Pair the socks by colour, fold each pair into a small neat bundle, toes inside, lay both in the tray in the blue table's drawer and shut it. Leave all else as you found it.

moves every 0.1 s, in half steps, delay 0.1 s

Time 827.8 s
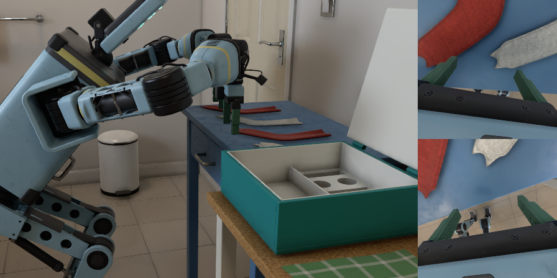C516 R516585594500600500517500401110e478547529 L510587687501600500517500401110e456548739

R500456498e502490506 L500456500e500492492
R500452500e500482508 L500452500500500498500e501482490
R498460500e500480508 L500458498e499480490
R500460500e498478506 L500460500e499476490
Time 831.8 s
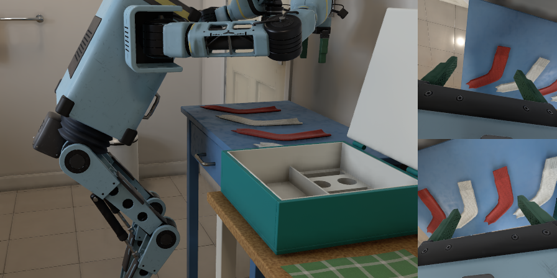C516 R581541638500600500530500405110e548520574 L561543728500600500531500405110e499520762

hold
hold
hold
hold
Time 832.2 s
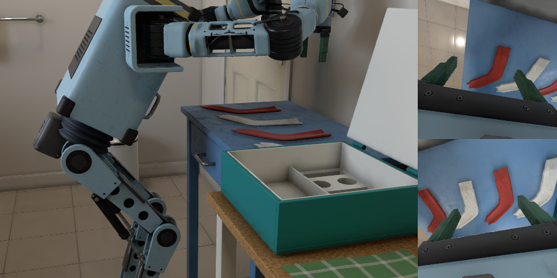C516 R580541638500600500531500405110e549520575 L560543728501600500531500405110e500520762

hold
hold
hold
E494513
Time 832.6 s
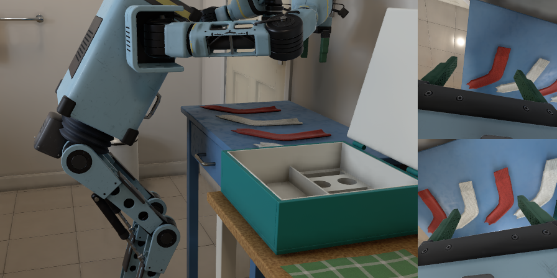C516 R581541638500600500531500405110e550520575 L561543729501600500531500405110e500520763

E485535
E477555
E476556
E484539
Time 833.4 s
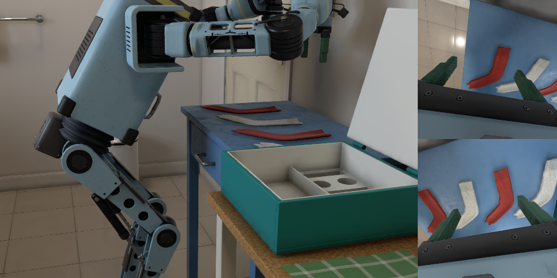C516 R581541638500600500531500405110e550520575 L561543729501600500531500405110e500520763

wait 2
R490518539500524500460e504486518 L469516493500490500460e481500526
R482536581500548500460e506472537 L435534484500480500460e461492552
R476542600500556500460e507464553 L421542484500476500460e452482560
R477540596500558500460e506464559 L421540484500476500460e453474552
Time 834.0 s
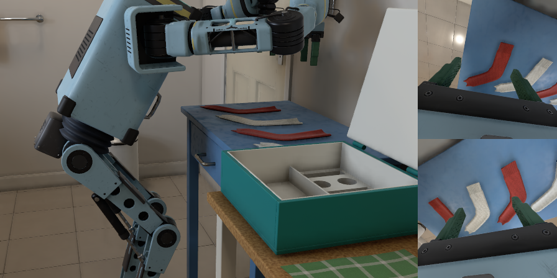C516 R578546649500600500508500400083e550517579 L552548726501600501540500408089e496520768

R477542592500558500460e506482567 L421540482500476502460e456472544
R477542592500558500473e505500573 L422540480498474502473e460482536
R477544594500558500500 L422542480498474502500
R479544596500558500500 L421542482498476502500
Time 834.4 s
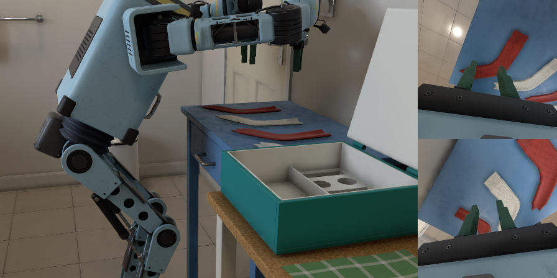C516 R573555668500600499465499406034e552513593 L536556722501600501556500417040e487515778

R477544594502558500500 L421542482498476502500
R477542592502558498500 L421540482500476502500
R477542592500556500500e484514585 L424540481500476502500
R477544594500556500500e477514588 L423540483500476500500
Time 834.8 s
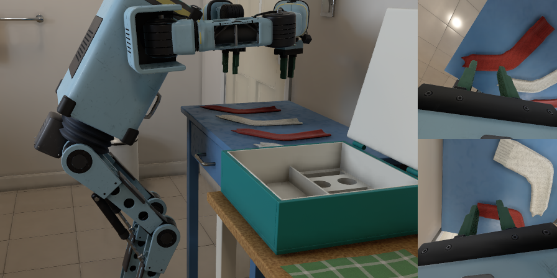C516 R569563686500600500433500426034e551517612 L521564719500600500568500427040e481519783

R477544594500558500500e471518592 L423540483500476500500
R478540586500554500500 L427538483500478502500
R487526553500534500500 L455524488498486502500
hold
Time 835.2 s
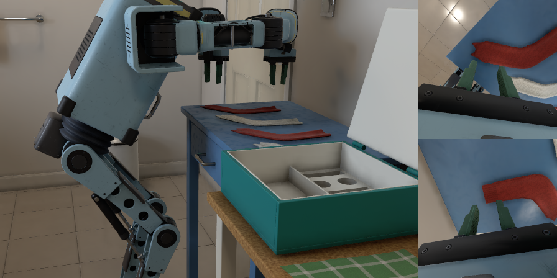C516 R564573708499600500407499463034e544521632 L503574714500600500581500441040e477523786

hold
R500500498
R498504500 L498504502
R498528502 L489528509
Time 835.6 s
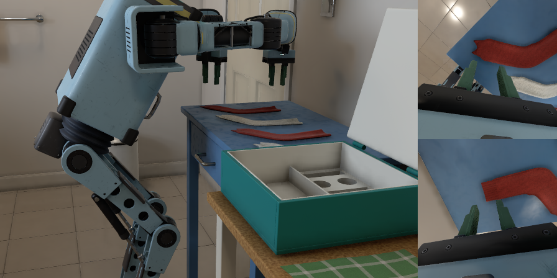C516 R564574708500600500406500465034e543521634 L503574714500600500581500442040e476524786

R500554502 L480554516e477522512
R498564502 L480564516
R498562500 L485560513
R500558500 L489558505
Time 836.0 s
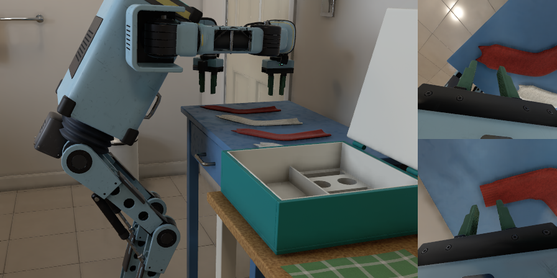C516 R563584709500600500407500464034e543527634 L499585717500600500581500442040e472528788

R500556500 L496556502
R500554500 L500554500
R500550498e496522502 L500550500
R500532500e498508504 L500530500
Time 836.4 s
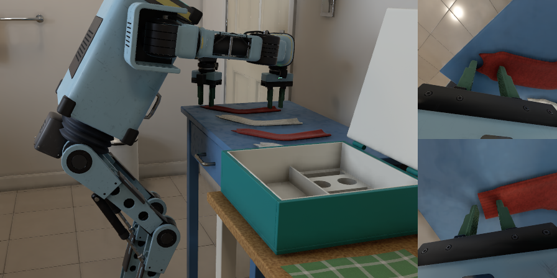C516 R563597709499600500407500464034e542534634 L499597718500600500581500442040e470535789

Re498504500
R500514500498500500500 L498516500
hold
hold
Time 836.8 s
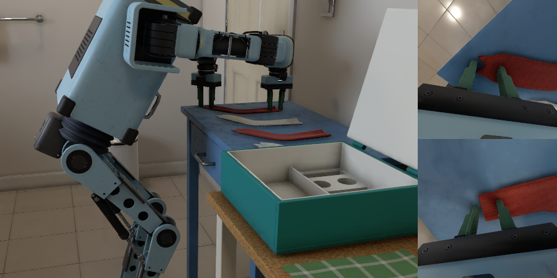C516 R564597709500600500407500464034e542534635 L499598717502600499581498442040e470537789

R488508495500500498466 L513510491502500504490
R477504492 L524506482502500504490
R483504492 L519506486502500504490
L507506495502500502490
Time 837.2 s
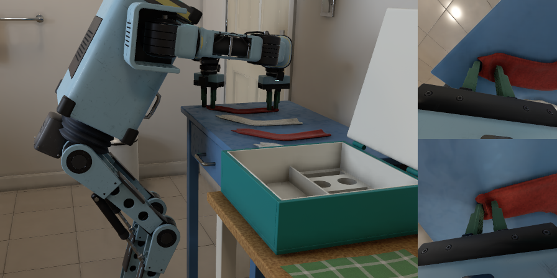C516 R560597707500600500407500464010e543534633 L502598715501600500582499442023e473537787

L500506500500500502490
R500504500 L500506500500500502490
L500506502500500502494
L498506502
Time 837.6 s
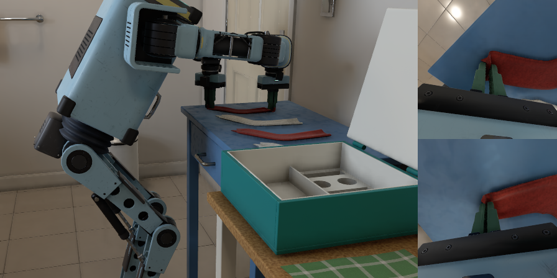C516 R560597707500600500407500465002e543534632 L502598715501600500582499442004e474537786

hold
hold
R500466500 L498468502e506476499
R502428500 L500430502e508454503
R502406500 L502408500
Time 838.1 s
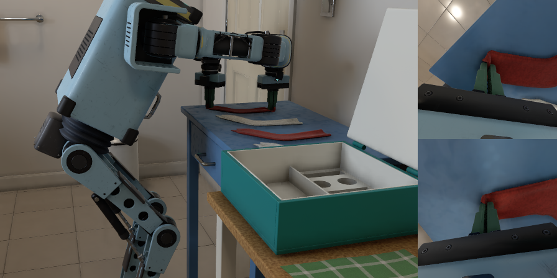C516 R560597707500600500407500465002e544533632 L502597715500600500582499442004e474535786

R500408500e502448498 L498408500
R500408500e500446500 L500410500
R500416500e498454502 L500418500
R500448500 L500448500
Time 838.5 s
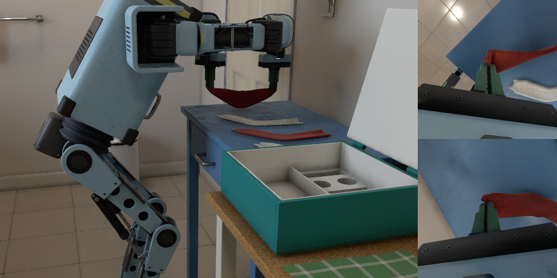C516 R560575707501600500406500465002e544522632 L502576715501600500582499442004e475524787

L500482500
hold
hold
R500500500
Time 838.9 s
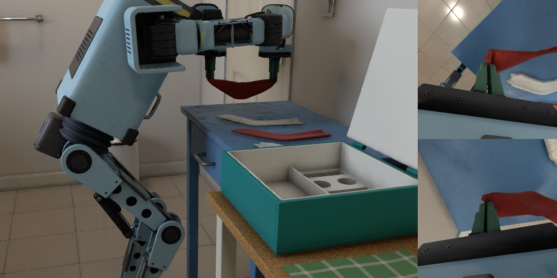C516 R560568707500600500406500465002e544518632 L502569715500600500582500442004e475520787

B500499499
B501495492
B502489482
B504482471
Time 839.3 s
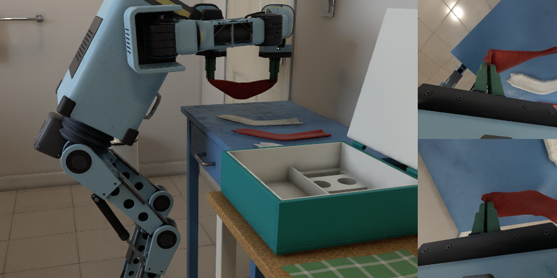C516 R561568706501600499406500465002e544518630 L503569714500600499581499441004e477520786

B506475461
R502500496502500502500 B507470454
R502502498 B507467449
B506466447
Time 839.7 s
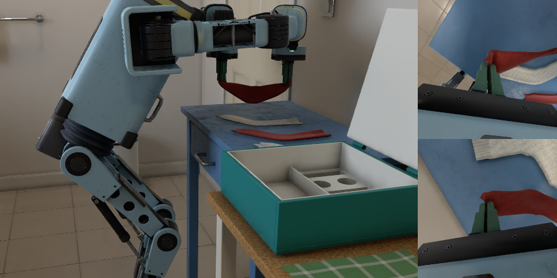C516 R571568683500600500403500476002e546518609 L514569697500600499574499433004e496520771

B506467447
R498498500 B506469450
B506472456
B505477464
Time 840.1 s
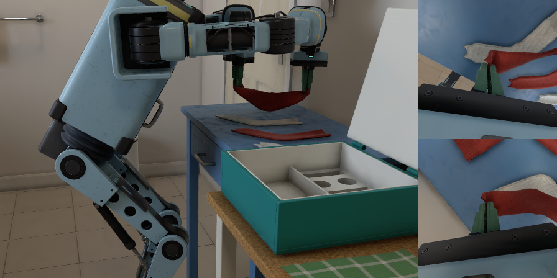C516 R581569647500600500400500491002e545519579 L527569670500600500563500422004e521520747

B504484474
B502491485
hold
hold
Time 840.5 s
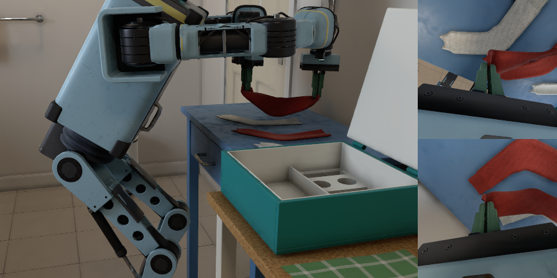C516 R584568628500600501400500500002e543519563 L532569655500600500556500417004e533520732

L499500502500500500500
L500500500
hold
hold
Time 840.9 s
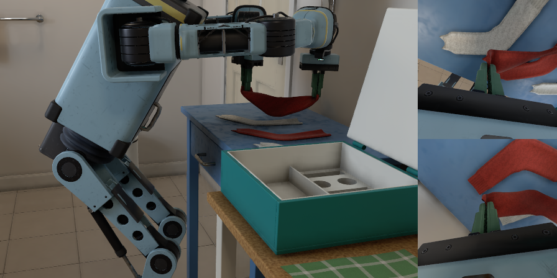C516 R584568628500600500400500499002e542519563 L532569656500600500556500417004e532520732

hold
hold
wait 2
R503504481500486500500 L494504454500486500500
R505508464500472500500 L488508408500472500500
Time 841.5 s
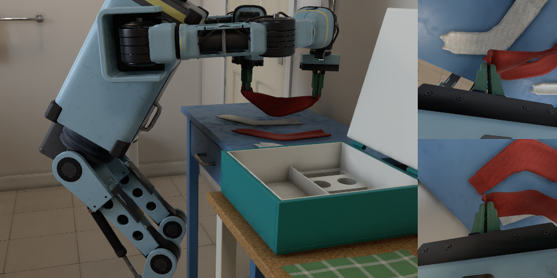C516 R584568628500600500400500500002e542519563 L532569656500600500556500417004e532520732

R506512453500468500500 L486510388502466499500
R506510453500468500500 L485510390502466499500
R505510457500470500500 L485512396500468500500e538494388
R505516464500472500500 L487516406498470501500
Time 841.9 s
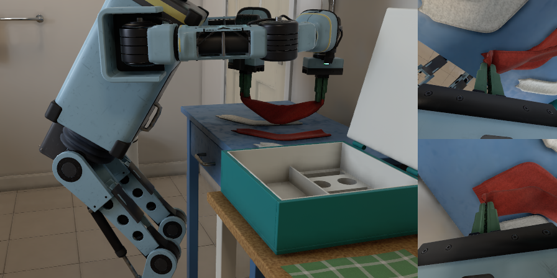C516 R585571619500600500403500478002e543520555 L530571634500600501573500432004e545520709

R504532476500480500500 L491530436498480501500
R502548493499488498500 L497546472500490500500
R501552512 L502552506
R502550524e503520526 L502550522498498501500
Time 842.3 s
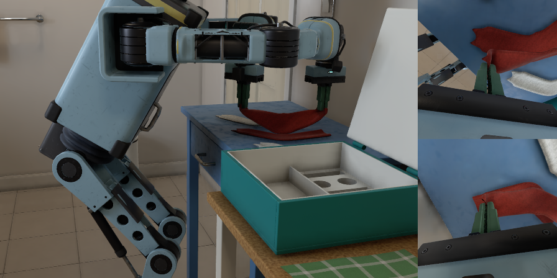C516 R586577614500600500407500463002e543524550 L528577620500600501583501444004e549523693

R504548530500500500500e500518531 L502548531
R502546531 L504546530
R501544527 L503542526
R501540520 L502538522
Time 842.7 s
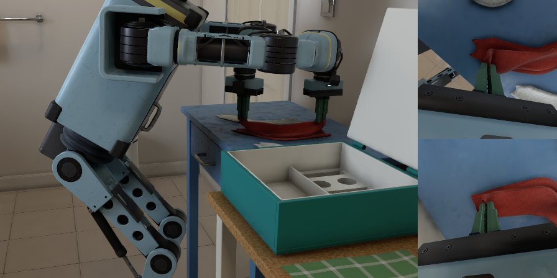C516 R587587620500600500407500462002e543529556 L528588626500600500584500445004e547529700

R501524512 L501524512
L501508504
R500500500
hold
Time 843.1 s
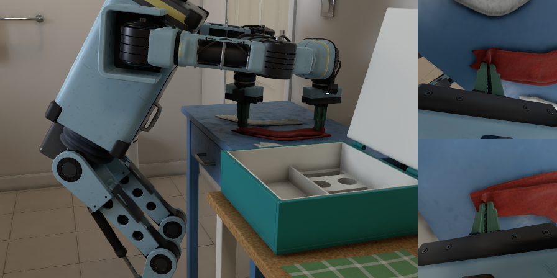C516 R587593623500600500407500462002e542532560 L529593629500600500584500445004e546533703

R502500501500500500532 L500500500499500498536
R507498502 L493498504
R512496505 L486496510500500500500
R514490507 L485490512
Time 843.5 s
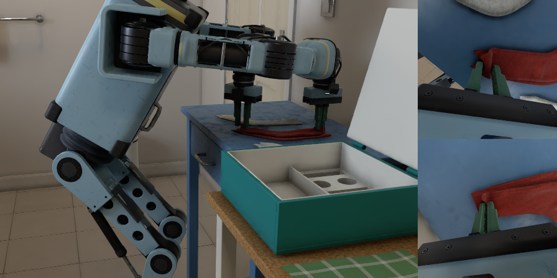C516 R588593623500600500407500462002e542532560 L528593629500600500584500445027e546533703

R514482505 L486480510
R514460492 L491458498
R517444473498502501500 L499444482500502500500e507460481
R522458434496506499500 L514460451500508500500
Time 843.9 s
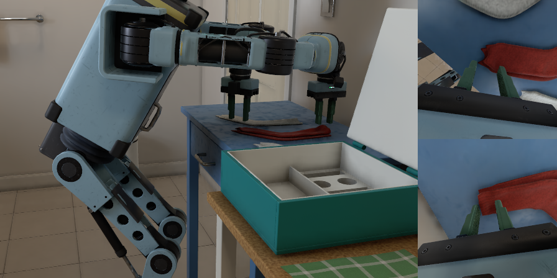C516 R591588623500600500407500462030e542530563 L525588630500600500584500445040e546530704

R525484402493510498500 L529488422501510502500
R528502383493512498500e500490423 L535502408501510502500
R530504382493510498500 L537502405500510500500
R527504385491510498500 L533504408499512498500
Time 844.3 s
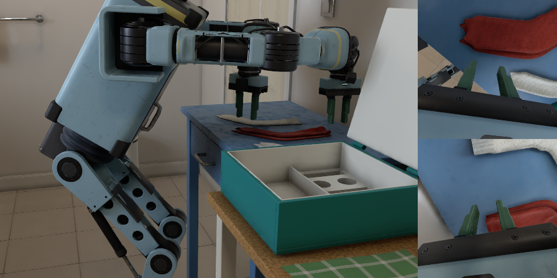C516 R597583601502600495405500469034e543526550 L532583613499600500579501439040e549527690

R524504390491510498500 L532508413499510498500
R521514407493510498500 L528516428499508498500e495504437
R516524429493508498500 L522524444499508498500e494504448
R511536458 L514536467
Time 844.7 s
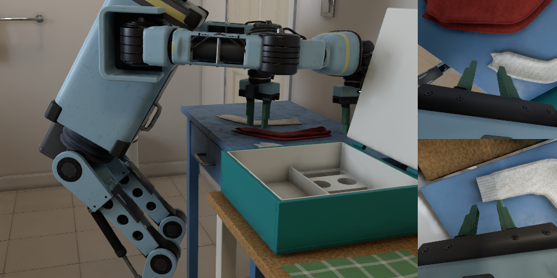C516 R602585580503599490403500476034e541526538 L538586596500600501575501434040e549528673

R504546478 L506546484
R500552494e498520501 L503552495
R499550498 L501550498
R500532500 L500532500
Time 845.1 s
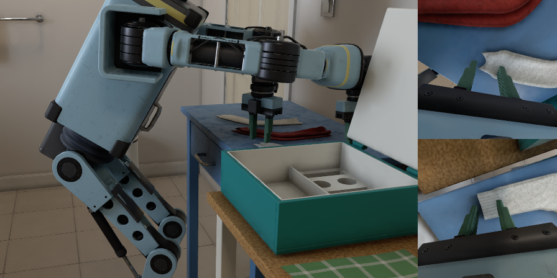C516 R603595575503599488403500477034e540530536 L539596593500600501574500433040e548532668

R500512500 L500512500
hold
hold
R487504497500500500466 L512504491501500502490
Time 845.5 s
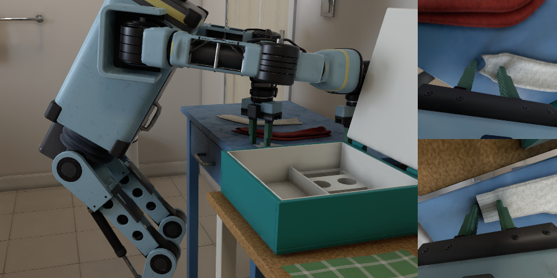C516 R603597575503599488403500477034e540532536 L539598593501600500574499433040e547534668

R478504496 L521504480501500502490
R482504494 L518504483501500502490
L507504494500500500490
L502504501500500500490
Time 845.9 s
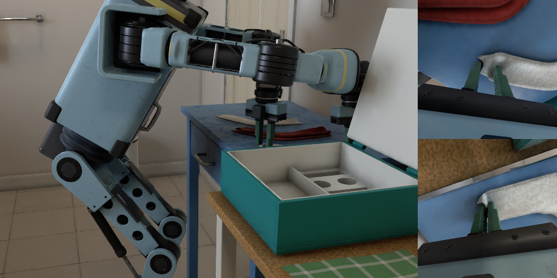C516 R600597575503599488403500477003e539532533 L542598590500600500574500433020e547534666

L501504502501500502490
L501504502502500501492
L499504502502500499495
hold
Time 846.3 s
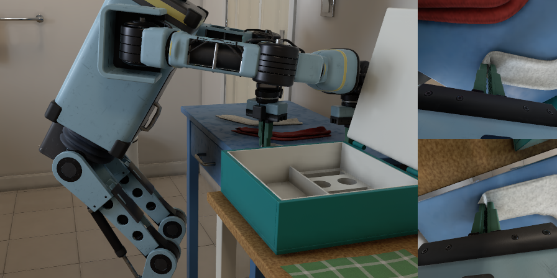C516 R600597575503599488403500477003e539532533 L543598590500600500574500433003e547535666

L501504502501500502500
hold
hold
R502466499 L501466502
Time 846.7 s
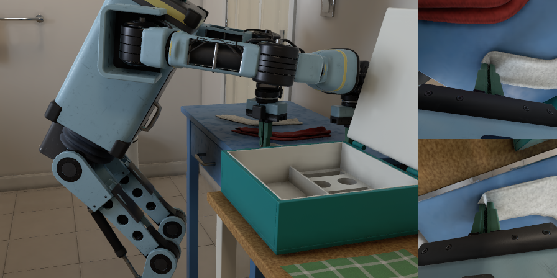C516 R600597575503599488403500477003e539532533 L543598590500600500574500433003e547535666

R502428499 L501428502
R502406501e500448494 L500408500e505446503
R498408501 L498410501e503444503
R500408500 L500410500
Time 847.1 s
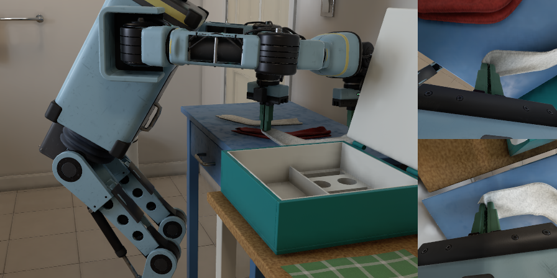C516 R600582575503599488403500477003e539525531 L543583590500600500574500433003e548528666

R500416500 L502416499
R500450500 L500450500
R500482500 L500482500
L500500500
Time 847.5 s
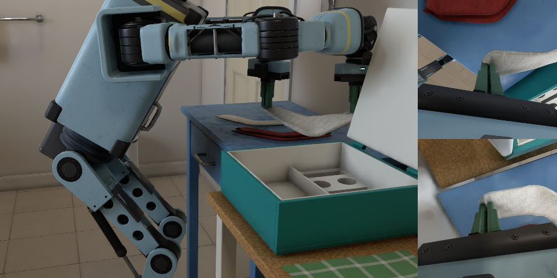C516 R600568575503599488403500477003e539517531 L542569590500600500574500433003e548519666

hold
hold
hold
hold
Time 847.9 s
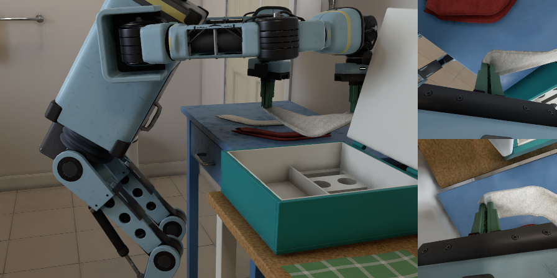C516 R600568575503599488403500477003e539517532 L542569590500600500574500433003e548519666

B500498507
B501494521
B502489539
B502485553
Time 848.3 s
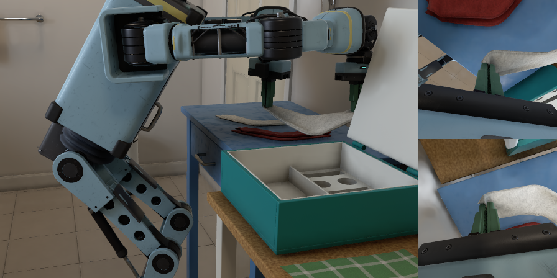C516 R602568580503599488404500473003e541517533 L544569592500600500577500436003e547519668

B503482562
B503481567
B503481566
B503483559
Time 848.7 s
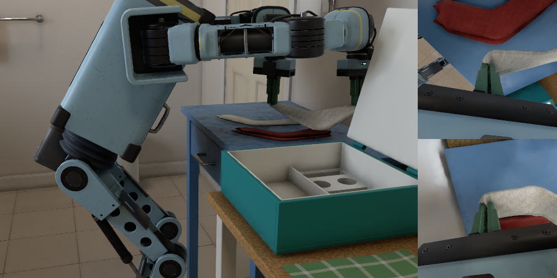C516 R608568602505599489410500456003e556517544 L548569604500600500587500451003e538519678

B502487547
B501491533
B500496516
hold
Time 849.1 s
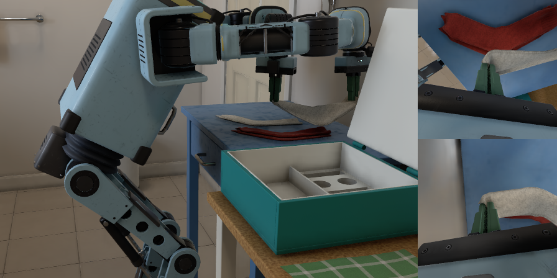C516 R609568617507599490416500445003e567517556 L550569611500600500593500462003e529519685

hold
hold
hold
hold
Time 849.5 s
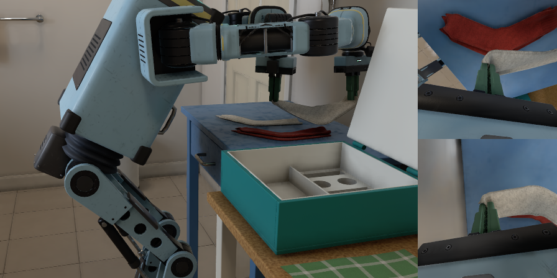C516 R609568618507599490417500445003e567517556 L550569612500600500593500463003e528519685

hold
hold
R474502522502506500500 L476502536500508500500
R450504543504514502500 L453504574500514500500
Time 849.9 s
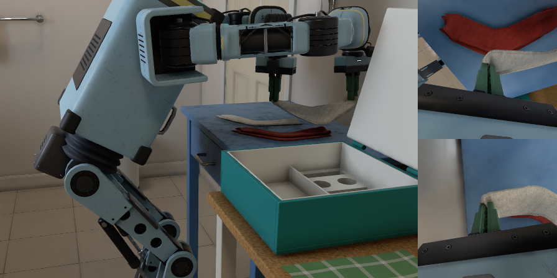C516 R609568618507599490416500445003e567517556 L550569612500600500593500462003e528519685

R438504556504518502500 L443504593500518500500
R438504556504518502500 L441504591500518500500
R439506552506516503500e498502522 L441506587500518502500e461504591
R439506550506516503500e498500522 L443506587500518502500e453502592
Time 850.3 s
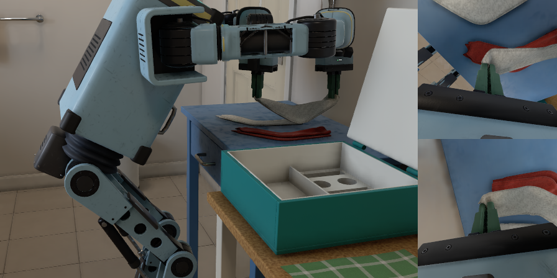C516 R595569629504600492410500456003e567519560 L537570631501600500587499451003e523521703

R439504552506518503500 L443506589500518502500e447504589
R439504552506518503500 L441506589500518502500
R439506552506518503500 L441504589500518500500
R441506553506516503500 L443504587500518500500
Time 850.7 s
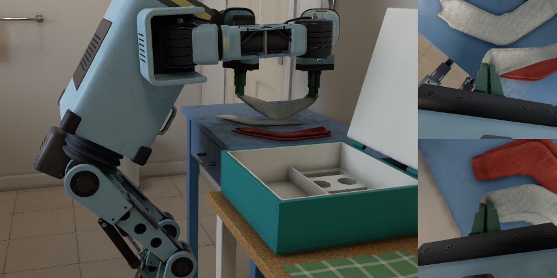C516 R582571640502600496405501468003e566519565 L525571650500600500579500439003e512522723

R445510549506516503500 L448510581500516502500
R452516544504514502500 L455518572502514502500
R471532531502508500500e494512524 L471532549502510500500
R490548519502504500500 L489546529
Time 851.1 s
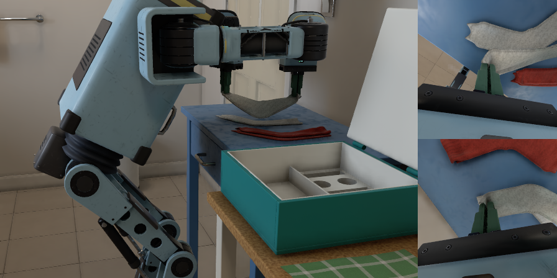C516 R571574650500600500402500479003e565522572 L514574666500600500572500431003e495524739

R502552518 L502552522
R508548525 L508548525
R509544527 L509544527e475516514
R507544527 L509542527e475512514
